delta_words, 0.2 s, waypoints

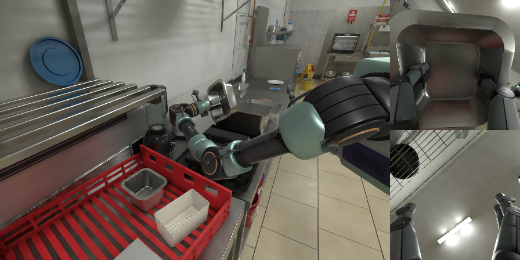R 483 276 895, -31 -95 1, 14 -6 -99, 126, tips 0 -83 141, 12 81 143, -12 82 143. L 129 307 862, 86 -10 50, 35 -60 -72, 88, tips 0 47 149, 12 -58 149, -12 -58 149. Camera 1628, 0 47 88, 100 0 0

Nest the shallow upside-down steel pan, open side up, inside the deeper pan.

R right 0 tipaway 0t500500500i500501499m500500500 L left 48 down 36 near 18 tipnear 10 ccw 5 tipleft 3 open 38t500547482i500456477m500454476
